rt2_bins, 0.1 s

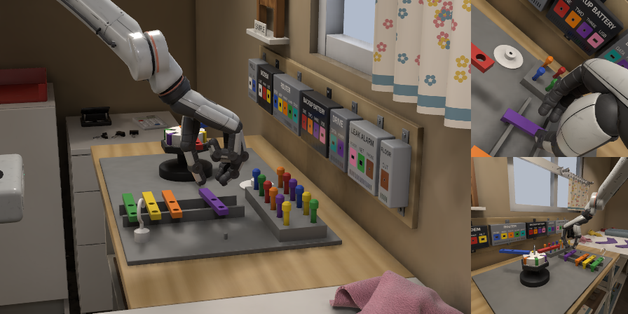R 570 -255 95, -1 0 -100, 100 9 -1, 23, tips 21 44 176, 34 89 178, 9 89 178, -14 57 94, -30 55 85. Base. Camera 243 -1760 583, 23 93 -28, 97 -24 0

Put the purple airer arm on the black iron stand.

0 128 129 121 128 128 128 211 128 128 128 128 128 128 128 128 128 128 128 128 128 128 128 128 128 128
